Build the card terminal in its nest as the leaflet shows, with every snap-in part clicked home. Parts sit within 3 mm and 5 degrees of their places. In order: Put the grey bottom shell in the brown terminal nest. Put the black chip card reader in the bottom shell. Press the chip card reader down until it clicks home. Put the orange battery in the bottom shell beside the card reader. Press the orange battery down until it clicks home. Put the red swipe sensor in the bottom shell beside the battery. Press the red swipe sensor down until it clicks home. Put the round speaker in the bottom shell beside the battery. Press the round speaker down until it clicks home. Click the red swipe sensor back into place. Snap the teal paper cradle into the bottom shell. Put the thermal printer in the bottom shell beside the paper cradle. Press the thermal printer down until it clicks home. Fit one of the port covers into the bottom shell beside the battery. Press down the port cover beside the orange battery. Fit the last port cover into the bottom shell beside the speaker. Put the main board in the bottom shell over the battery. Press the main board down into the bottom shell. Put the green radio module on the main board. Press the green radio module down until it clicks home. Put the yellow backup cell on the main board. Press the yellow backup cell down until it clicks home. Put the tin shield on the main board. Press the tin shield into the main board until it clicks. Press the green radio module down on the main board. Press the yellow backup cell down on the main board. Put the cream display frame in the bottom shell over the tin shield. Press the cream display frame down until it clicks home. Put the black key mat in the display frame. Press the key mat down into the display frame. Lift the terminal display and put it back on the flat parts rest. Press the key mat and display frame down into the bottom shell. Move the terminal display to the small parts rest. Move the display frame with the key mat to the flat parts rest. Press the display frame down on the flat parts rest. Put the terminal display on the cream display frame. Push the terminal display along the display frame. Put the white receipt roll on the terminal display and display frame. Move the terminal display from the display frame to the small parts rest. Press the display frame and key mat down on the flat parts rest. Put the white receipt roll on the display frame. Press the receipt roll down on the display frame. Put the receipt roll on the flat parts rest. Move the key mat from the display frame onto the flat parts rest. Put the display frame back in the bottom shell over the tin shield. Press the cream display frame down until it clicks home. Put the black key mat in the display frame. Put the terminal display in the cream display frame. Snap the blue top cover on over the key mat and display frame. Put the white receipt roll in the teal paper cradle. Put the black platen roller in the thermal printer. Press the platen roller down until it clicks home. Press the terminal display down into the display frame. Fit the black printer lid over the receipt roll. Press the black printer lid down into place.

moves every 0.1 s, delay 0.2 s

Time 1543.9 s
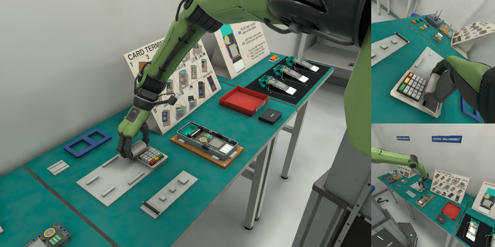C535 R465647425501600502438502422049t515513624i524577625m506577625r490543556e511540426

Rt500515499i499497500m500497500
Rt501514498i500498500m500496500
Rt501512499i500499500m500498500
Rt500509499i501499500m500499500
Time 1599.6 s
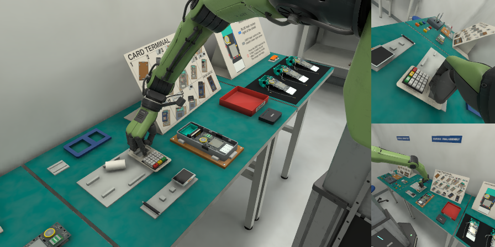C535 R470648424500600498438499421000t521544581i517546624m506544574r490540566e516540427

R501500500
Ri499503501
hold
Ri499503501
Ri499504501
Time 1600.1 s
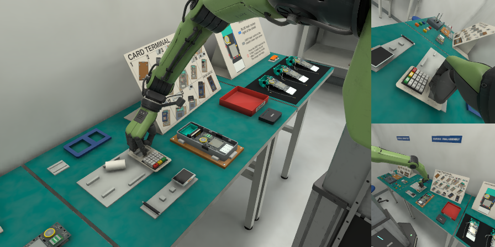C535 R470648424500600498438499421000t521544581i517546624m506544574r490540566e516540427

hold
Ri499504501
R500498499i499505502
R500493500e500493500
R500484500e500485500
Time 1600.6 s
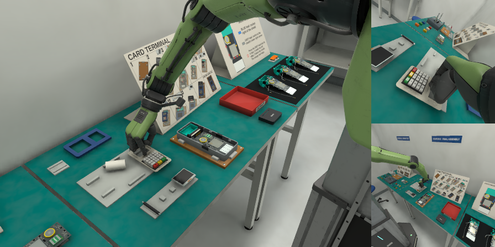C535 R470648424500600498438499421000t521544581i517546624m506544574r490540566e516540427

R500476500i500499500e499478500
R501473499i500497499e499474500
R501475499e500476500
R501480499i500499500e501480500
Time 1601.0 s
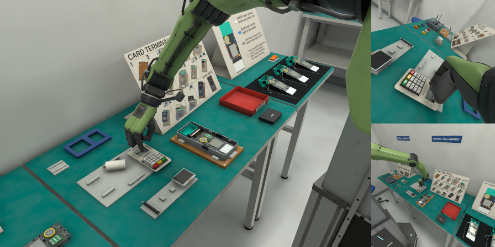C535 R470642424500600498438499421000t521544581i517551625m506544574r490540566e516534427

R501489499
R500497500
hold
hold
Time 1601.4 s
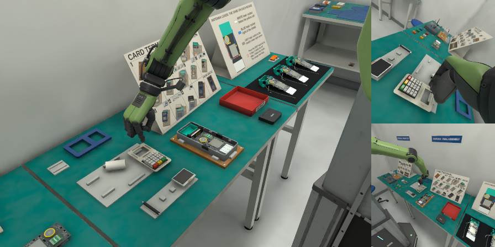C535 R471634424500600498438499421000t521544581i517548624m506544574r490540566e516526427

hold
hold
Rt500501504i500505502m500500502
Rt499497522i500516504m500501515
Rt496476540i501535504m499518538
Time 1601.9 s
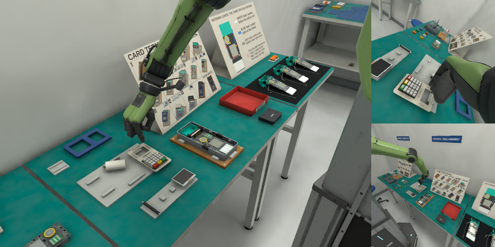C535 R470634424501600498438499421000t521544581i517548625m506544574r490540566e516526427

Rt495452536i505548499m499549545
Rt496450518i505535497m501557531
Rt498471503i505517497m502543510
Rt499488498i503511497m501517500
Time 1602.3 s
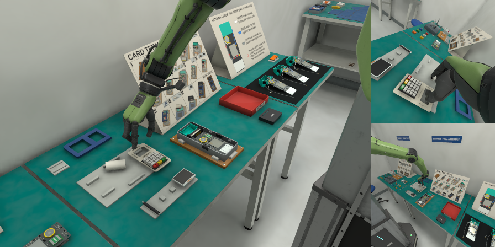C535 R470634424501600498438499421058t516510624i520591628m505576622r490540566e516526427

Rt500495499m500506500
hold
R503501499500500501500t500504501i500496500m500495500
R512508495497500503500t500511502i500496501m500496500
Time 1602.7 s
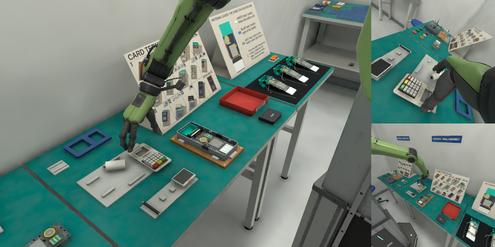C535 R470634424501600498438499421096t515489623i524605625m506605625r490540566e516526427

R521516491494500505500t500520503i500492502m500492500r500500497
R525520487493500506500t500504500i500494500m500495500r500499500
R523517487494500506500t500500499i500496500m500495500r500500501
R514509491i500499499m500496500
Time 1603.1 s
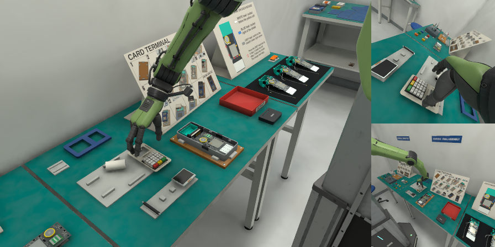C535 R476639422496600493438492422080t515503626i524598626m506599625r490540564e520531427

Rt500503500i500499500
Rt500520501i500490501m500489500r500500497
R500500500t500505500i500498500m500497500r500500499
Rt500494499m500502500r500500501
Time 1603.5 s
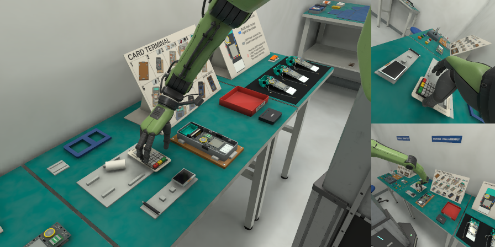C535 R480643418492599488439486422076t515503625i523594626m506593625r490540566e526537425

R500504500e501505499
R500510500e501511499
R500513500e500513500
R500509500
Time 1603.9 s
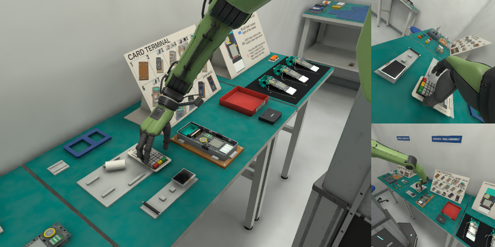C535 R480644418492599489439486422076t515502625i524593626m506593626r490540566e526537425

hold
hold
hold
hold
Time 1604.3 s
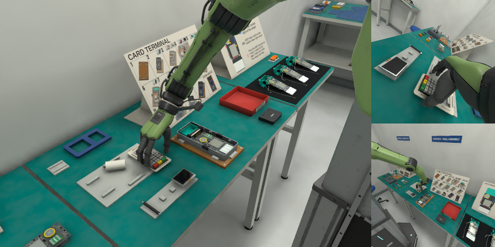C535 R480647419492599489439486422077t515501624i524593626m506593625r490540566e527541425

R499500502
R499500503500501500500
R500500503
hold
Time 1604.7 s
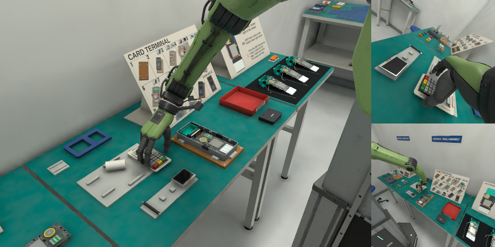C535 R480647419492599489439486422077t515501624i524593626m506593625r490540566e527541425

hold
hold
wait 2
R500501500
R500503500e500504500
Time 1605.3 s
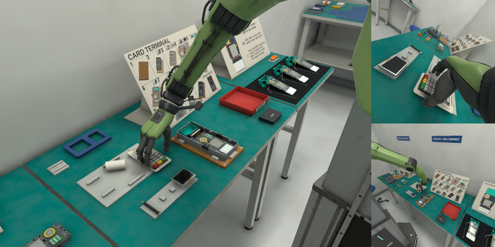C535 R480647420491599489438486423077t515501624i524593626m506593625r490540566e527541425

R500504500
R500504500e499505500
R500504500
R500504500e499505500
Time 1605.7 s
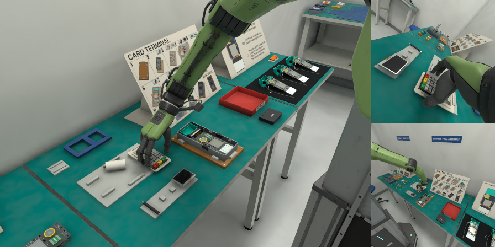C535 R480648420491599489438486423077t515501624i524593626m506593625r490540566e527542425

R500504500
R500503499e499504500
R500502499
R500501500
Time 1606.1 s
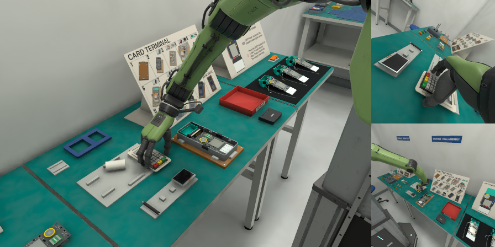C535 R480650420491599489438486423077t515501624i524593626m506593625r490540566e527544425

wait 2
Rt500502500i500499500m500499500
Rt500505500i500491500m500495500
Ri500491500
Rt500505500i500496500m500495500
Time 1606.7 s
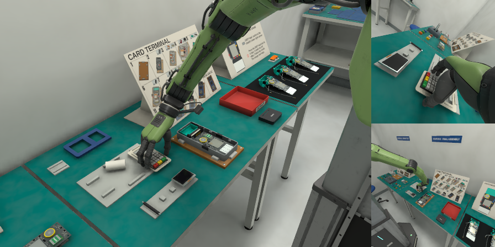C535 R480650419491599489438486423075t515502624i524592626m506592625r490540566e527544425

Rt500505500i500498500m500495500
Rm500495500
Rm500499500r500500499
Rt500508500i500496500m500498499r500500497
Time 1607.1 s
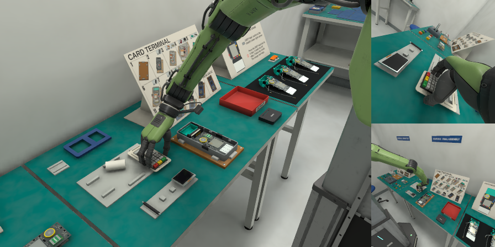C535 R480650419491599489438486423063t515507624i524585626m506586626r490540566e527544425

Rt500513500i500494500m500496499
Rm500495499r500500497
Rt501513499i499492499m500493499r500500497
Rr500500497
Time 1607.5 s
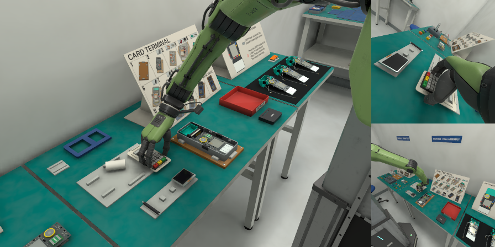C535 R480650420491599489438486423061t515509625i524585626m506585625r490540563e527544425

Rr500500497
Rr500500497
hold
Rm500494500r500501498
hold
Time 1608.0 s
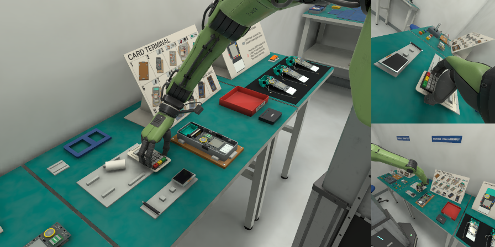C535 R480650419491599489438486423060t515509624i523584625m506585625r490541559e527544425

hold
Rt501512499m500495499r500501499
hold
Rt501511500i500494500
Rt500505500i500497500m500498500
Rt500500501i500501500m500500501
Rt500499500i500502500m500502500
Rt500498500i500503500m500503500
hold
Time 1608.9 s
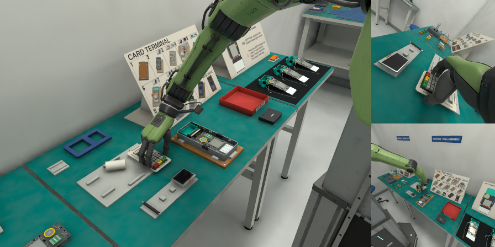C535 R480650419491599489438486423063t515507625i524585625m506585625r490542556e527544425

Rm500501500
Rr500499504
Rr500499505
Rr500499505
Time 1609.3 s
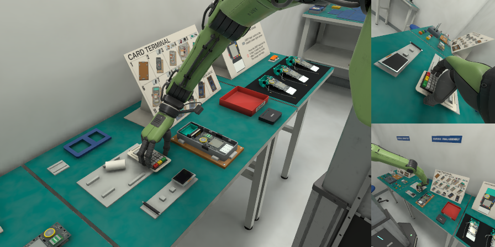C535 R480650420491599489438486423066t515506625i524587625m506588625r490542557e527544425

Rt500501500r500499505
Rr500499504
hold
Rr500500502
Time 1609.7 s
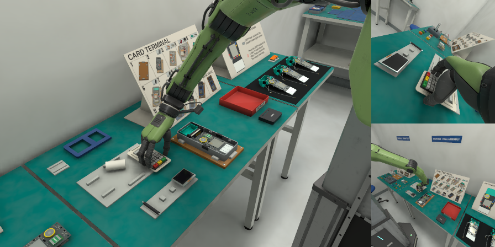C535 R480650419491599489438486423066t515506624i524587625m506588625r490540564e527544425

R500499500
hold
hold
hold
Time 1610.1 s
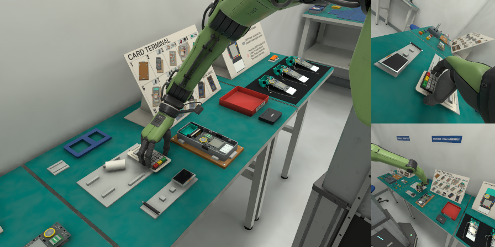C535 R480650420491599489438486423066t515506624i524587625m506588625r490540566e527544425

Rt500504500i500496500m500496500
Ri500497500m500498500r500500499
Rt500510500i500495500m500495500r500500498
Rt501516499i499493500m500493499r500500497
Rt501517499i499491500m500492499r500500497
